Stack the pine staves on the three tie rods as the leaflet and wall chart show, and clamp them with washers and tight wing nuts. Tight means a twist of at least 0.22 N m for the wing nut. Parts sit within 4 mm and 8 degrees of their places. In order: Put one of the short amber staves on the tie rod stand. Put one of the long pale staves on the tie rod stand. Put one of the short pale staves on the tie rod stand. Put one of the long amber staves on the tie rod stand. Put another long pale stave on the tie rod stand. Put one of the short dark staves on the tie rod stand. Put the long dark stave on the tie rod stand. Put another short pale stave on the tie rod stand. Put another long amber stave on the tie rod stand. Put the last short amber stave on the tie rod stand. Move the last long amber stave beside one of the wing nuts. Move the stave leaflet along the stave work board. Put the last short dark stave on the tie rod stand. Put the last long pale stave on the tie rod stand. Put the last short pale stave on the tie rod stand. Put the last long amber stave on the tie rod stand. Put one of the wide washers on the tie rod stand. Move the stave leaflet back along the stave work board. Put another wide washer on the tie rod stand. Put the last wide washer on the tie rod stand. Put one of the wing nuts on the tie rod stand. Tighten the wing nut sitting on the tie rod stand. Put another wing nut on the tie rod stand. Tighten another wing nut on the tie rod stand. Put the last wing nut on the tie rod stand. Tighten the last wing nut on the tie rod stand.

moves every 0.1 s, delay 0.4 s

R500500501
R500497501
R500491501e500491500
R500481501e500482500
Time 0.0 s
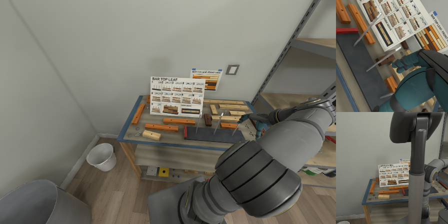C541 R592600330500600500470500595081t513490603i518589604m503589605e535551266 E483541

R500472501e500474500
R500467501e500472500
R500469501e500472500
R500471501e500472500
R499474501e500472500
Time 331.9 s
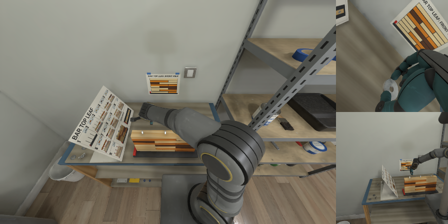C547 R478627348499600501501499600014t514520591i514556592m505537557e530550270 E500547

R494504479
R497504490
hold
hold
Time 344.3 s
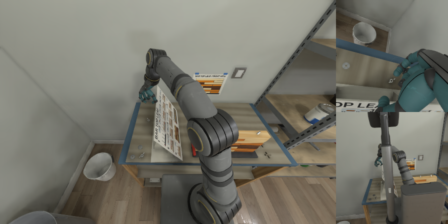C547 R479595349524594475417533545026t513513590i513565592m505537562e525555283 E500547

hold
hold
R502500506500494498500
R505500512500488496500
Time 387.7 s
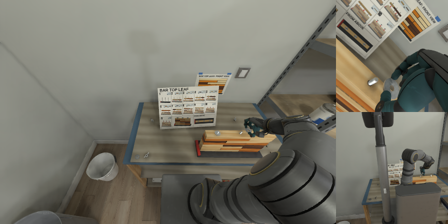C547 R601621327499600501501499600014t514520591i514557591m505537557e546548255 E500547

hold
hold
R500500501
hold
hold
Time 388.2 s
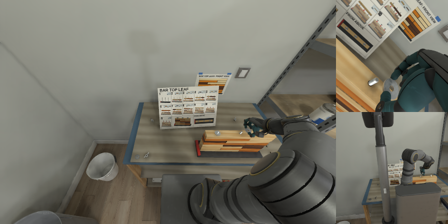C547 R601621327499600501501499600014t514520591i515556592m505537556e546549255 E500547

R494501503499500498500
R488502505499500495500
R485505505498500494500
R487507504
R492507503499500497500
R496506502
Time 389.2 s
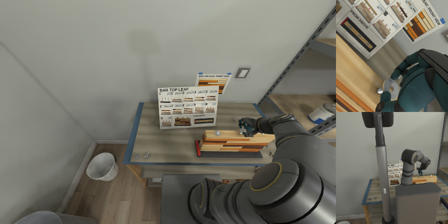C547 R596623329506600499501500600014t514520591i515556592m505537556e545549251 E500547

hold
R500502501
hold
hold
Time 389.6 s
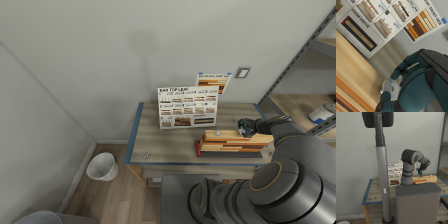C547 R596625329506600499501501600014t514520591i515556592m505537556e545549252 E500547

hold
R500503500
R500507500
R500509500
R500509501
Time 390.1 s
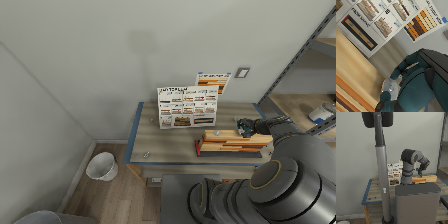C547 R596625329506600499501500600014t514520591i515556592m505537556e545549252 E500547

R501507501
R501505501
hold
R500501501
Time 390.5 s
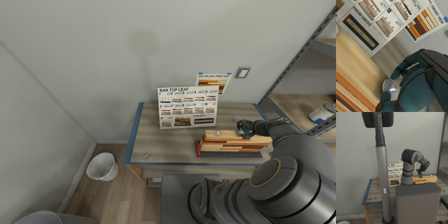C547 R596628329506600499501500600014t514520591i515556592m505537556e545549253 E500547

hold
hold
Rt500501499i500498499
Rt501500500i500499500
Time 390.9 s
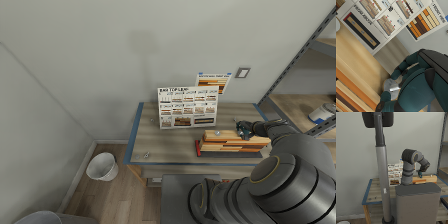C547 R596629329506600499501501600014t514520591i515556592m505537556e546549253 E500547

Rt500499500i500501500
Rt500498500i500502500
Rt499497500i500503500
Rt499492501i499508500m500500503
Rt499494500i499508500m500500504
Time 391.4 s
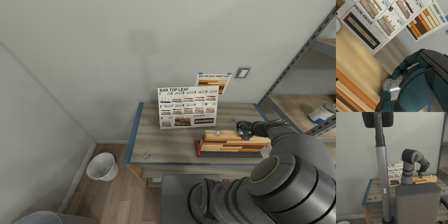C547 R596629329506600499501501600014t514520591i515556592m505537556e546549254 E500547

Rt500496499m500500505
Rm500500502
R500500501t500500499m500500503
Rm500500503
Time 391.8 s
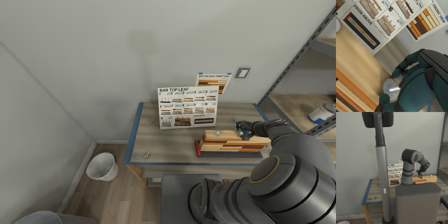C547 R596629329506600499501500600022t513515592i514562592m505537558e546549254 E500547

hold
Rm500501504
Rm500501504
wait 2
R500488501m500501503
R497475503
R486465511
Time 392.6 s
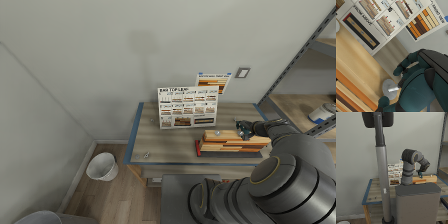C547 R596629329506600500501500600026t513513590i514566592m505536562e546549253 E500547

R471465521m500500499
R457474531m500500498
R448485537
R444495539
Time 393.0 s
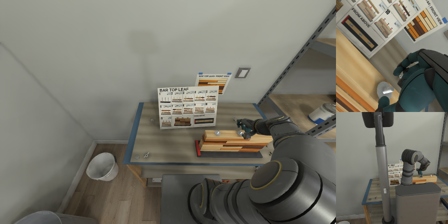C547 R595622330506600500501500600026t513513590i514566592m505537565e544549250 E500547

R443501540
R442504541
R442505541
R443506541
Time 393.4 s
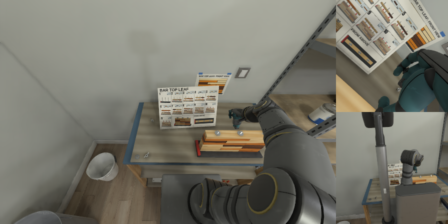C547 R582616339506600499501501600027t513513590i514566592m505537563e542549248 E500547

R443507540
R442507539
R441507538
R440507536
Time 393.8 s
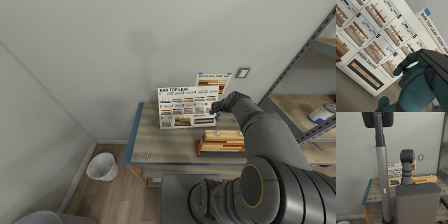C547 R560617354507600499501501600026t513513590i514566592m505537563e541548255 E500547

R439507534
R438507531
R436507526
R434507520
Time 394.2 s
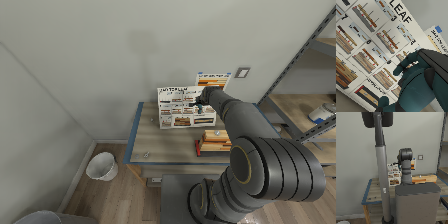C547 R543619365506600499501501600026t513513590i514566592m505537563e541548263 E500547

R433507512501501501500
R433507503501504501500
R434507493501507501500
R436507481501510501500
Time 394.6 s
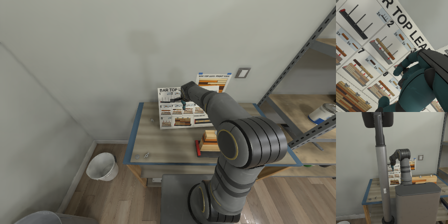C547 R522622375506600499501501600026t513513590i514566592m505537563e540550275 E500547

R440506470500512501500
R446506460500514502500
R452505453500515502500
R458504447501516502500
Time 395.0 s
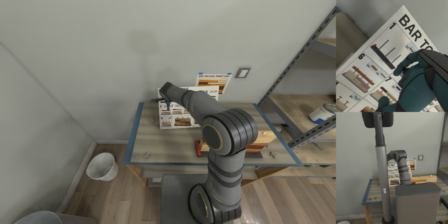C547 R497624374506600499507501600026t513513590i514566592m505537563e532554283 E500547

R461504443501516501500
R464504441501516501500
R466506441500516501500
R467510442500516501500
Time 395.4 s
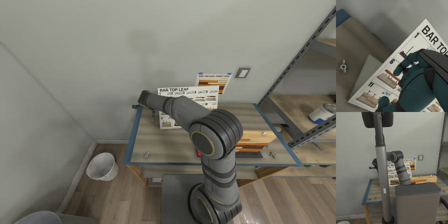C547 R481626362504600499522501598026t513513590i514566592m505537563e528554282 E500547

R468517443500516501500
R469526446500515501500
R472536451500514501500
R477546459500513501500
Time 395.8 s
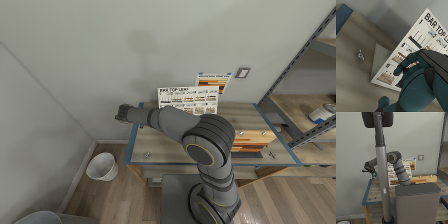C547 R469628342502600499539500592026t513513590i514566592m505537563e523554278 E500547

R482555468500512501500
R489561478500510501500
R494563486500508501500
R497558493
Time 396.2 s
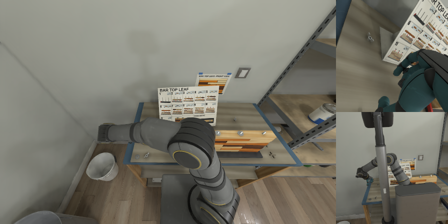C547 R458637325501600500554500584026t513513590i514566592m505537563e515557277 E500547

R499548497
R500531499500501500500
hold
hold
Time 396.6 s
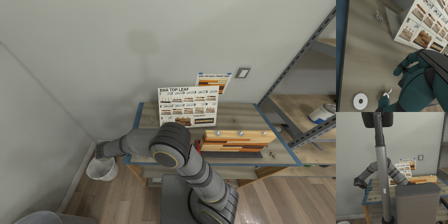C547 R454657317500600500564500577026t513513590i514566592m505537563e504565280 E500547

hold
hold
hold
hold
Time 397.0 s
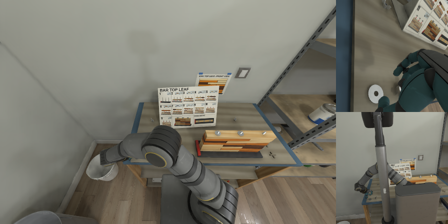C547 R454667316500600500565500576026t513513590i514566592m505537563e498571282 E500547

R502499500
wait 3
R500507500
R499516500
R499523500
R500524500
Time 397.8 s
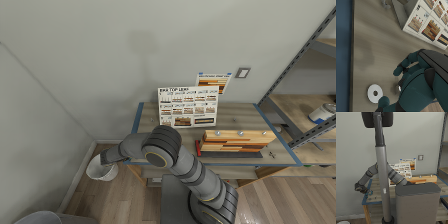C547 R454667316500600500565500576026t513513590i514566592m505537563e499571282 E500547

R501519500
R501513500
hold
hold
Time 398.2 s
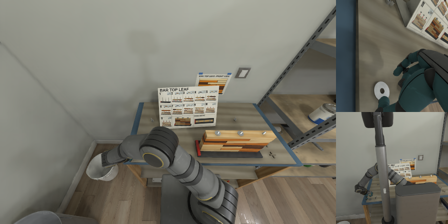C547 R454673316500600500565500576026t513513590i514566592m505537563e497573283 E500547

hold
Rt500502500i500497500
Rt500505500i500495500
Ri500495500
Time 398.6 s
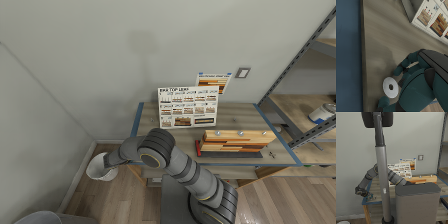C547 R454677316500600500565500576026t513513590i514565592m505537563e495576283 E500547

Rt501503500i501495500
R501500501i501495500
Rt501501500i501495500
Rt500502500i500495500
Rt500504500i500495500
Rt500504500i500495500
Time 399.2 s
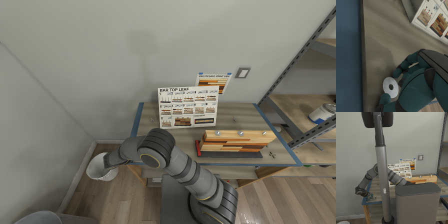C547 R454677316500600500565500576019t514517590i514560591m505537563e494576283 E500547

Rt500501500i500499500
Rt500502499i500498499m500500497
hold
hold
Rm500500497
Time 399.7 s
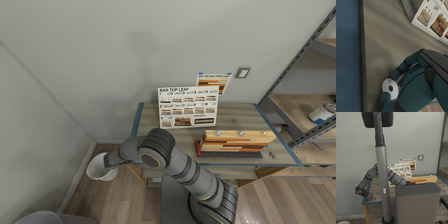C547 R454677316500600500565500576015t514519591i514555592m505537563e495576283 E500547

hold
R501499500
R501498500
R501495500
R501492501
R501489501
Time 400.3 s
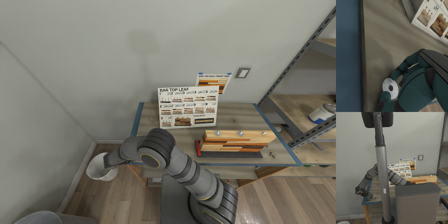C547 R454677316500600500565500576014t514520591i514556592m505537558e495576283 E500547

R501488501
R500486500
R500485500
R501483500
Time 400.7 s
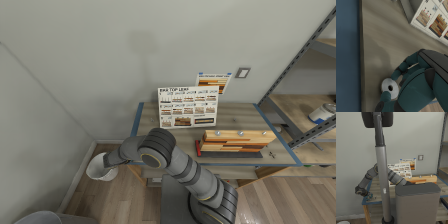C547 R454675316500600500565500576014t514520591i514556592m505537558e495575283 E500547

R501483500
R501487501
hold
hold
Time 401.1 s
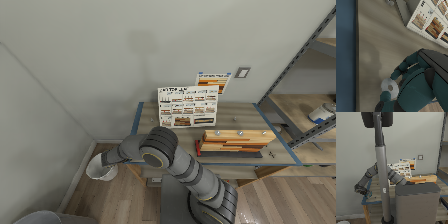C547 R453671316500600500565500576014t514520591i514556592m505537558e497573282 E500547

R501499500
hold
hold
R501486501
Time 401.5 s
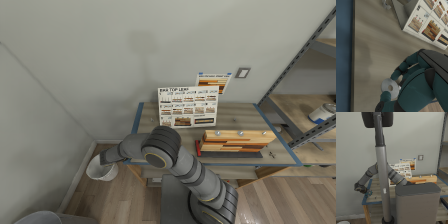C547 R454667316500600500565500576014t514520591i514556592m505537558e498571282 E500547

R501471501500500501500
R501453501
R502442501
R505434503501500501500t500502499i501495498m500500499
R509432505
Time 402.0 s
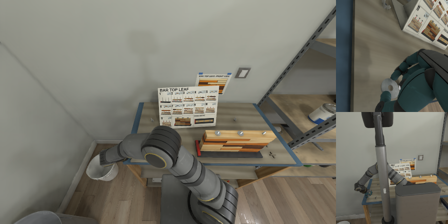C547 R454666316500600500565500576014t514520591i514556592m505537558e499570282 E500547

R516434510
R523437515501500500500
R533444521
R541452526501500501500
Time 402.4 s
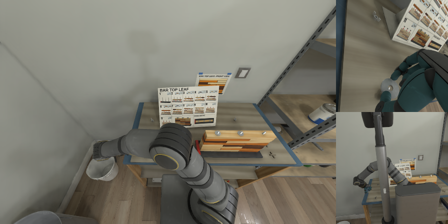C547 R454646316499600501565500576014t514520591i514555592m505537557e508561277 E500547

R549462531
R553471534501500501500
R556480536
R558486537501500501500
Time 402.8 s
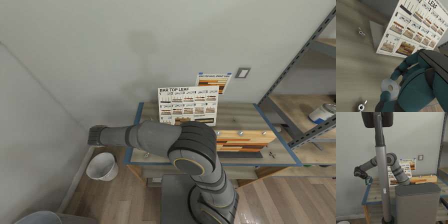C547 R460628320498600502565500576014t514520591i515555592m505537557e517555274 E500547

R560490538
R560491538502500501500
R560492538
R559492538502500501500
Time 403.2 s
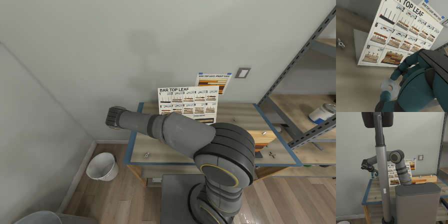C547 R476617331497600503564500576014t514520591i515555592m505537557e528550269 E500547

R560492537
R560492536502500501500
R561492535
R562493533502501501500
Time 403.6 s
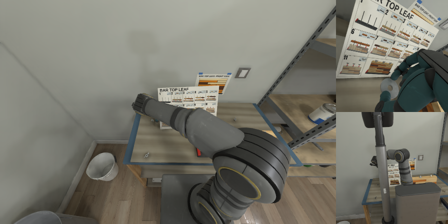C547 R498613345495600504564500577014t514520591i515556592m505537557e537549264 E500547

R564493531
R565494529502500501500
R566494525502500501500
R567495521502500501500
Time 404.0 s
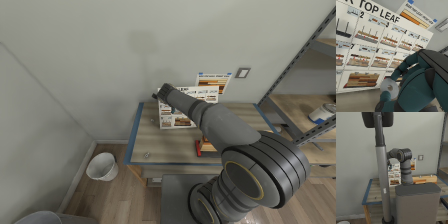C547 R515611356494600505564500577014t514520591i515556592m505537557e539548264 E500547

R568496516502500501500
R569496511
R570497504502500501500
R570498497
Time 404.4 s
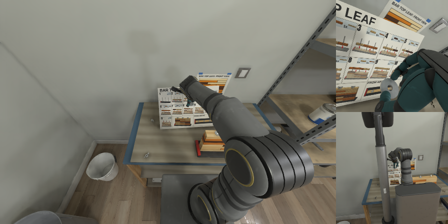C547 R536609366493600507565499576014t514520591i515556592m505537557e540549265 E500547

R569500489
R567502482501500501500
R564504475501500501500
R562504468
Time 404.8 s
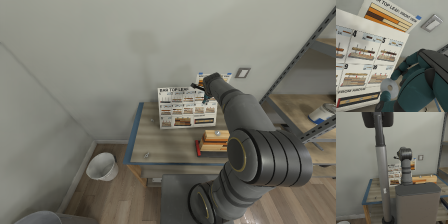C547 R559608370492599508564499576014t514520591i515556592m505537557e542549268 E500547

R559505462501500500500
R556506458501500500500
R553507455501500501500
R551507454
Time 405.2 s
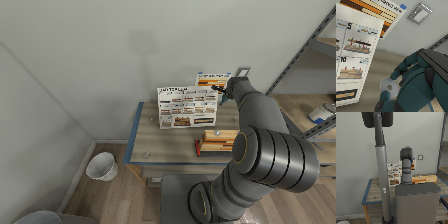C547 R581608365490599509564499576014t514520591i515556592m505537557e544549267 E500547

R551508453
R551509453
R550512454
R548514456
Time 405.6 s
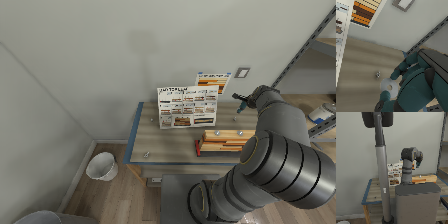C547 R600610352490599511565498576014t514520591i515556592m505537557e546549263 E500547

R540518463
R531520472
R519516484
R509509493
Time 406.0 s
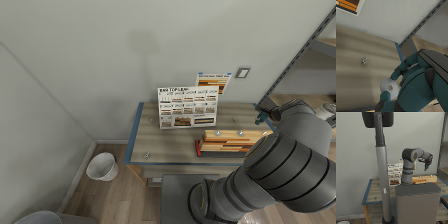C547 R619614335489599511565499576014t514520591i515556592m505537557e549549264 E500547

hold
hold
hold
hold
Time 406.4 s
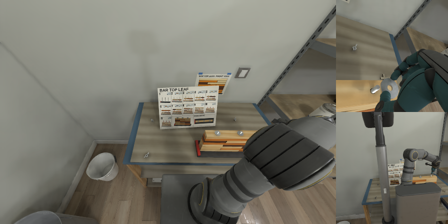C547 R629620326489599511564499576014t514520591i515556592m505537557e551550269 E500547

hold
R499501501
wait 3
R497501505501500501500
R494502509501500502500
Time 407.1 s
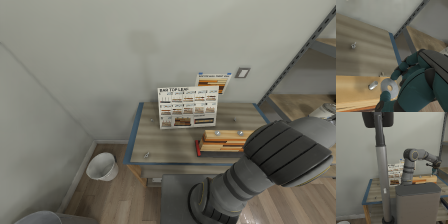C547 R629620325489599511565499576014t514520591i515556592m505537557e552550269 E500547

R492505511501500503500
R493507509501500502500
R496507506t499502498
R498506503
R500505502
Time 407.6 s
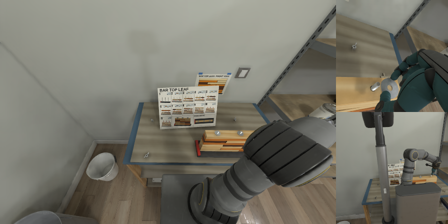C547 R628621327488599512565499576014t514520591i515556592m505537557e552550270 E500547

R500505501
R500505501
R500504500
hold
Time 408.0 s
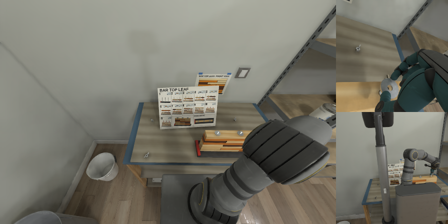C547 R626623329487598513565499576014t514520591i515556592m505537557e552550270 E500547

hold
hold
hold
hold
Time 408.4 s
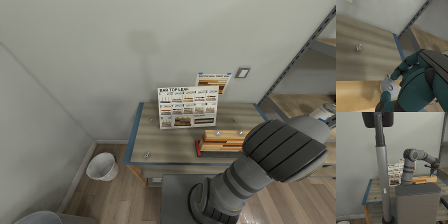C547 R626625329487598513565499576014t514520591i515556592m505537557e552550271 E500547

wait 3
R501504499
R501507499
R500510499
R500509500
R500508500
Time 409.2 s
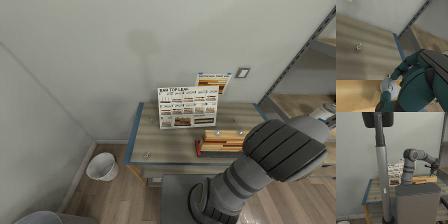C547 R627625329487598513565499576014t514520591i515556592m505537557e552550271 E500547

hold
R500503500
hold
hold
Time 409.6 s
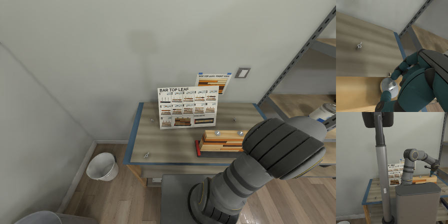C547 R627628329487598513565499576014t514520590i515556592m505537557e553551272 E500547

hold
Rt499501500i500497499
Rt500499500i500499500
R500499500i500501500
Rt500498500i500502500
Rt500497500i500503500
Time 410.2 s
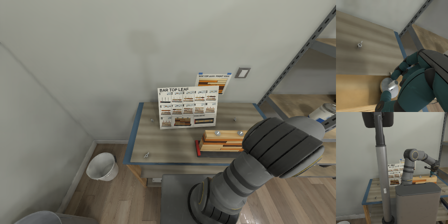C547 R627629329487598512565499576014t514520590i515556592m505537557e553551273 E500547

Rt499495500i499506500m500500501
Rt499494500i499508499m500500503
Rt499496500m500499504
Rm500500504
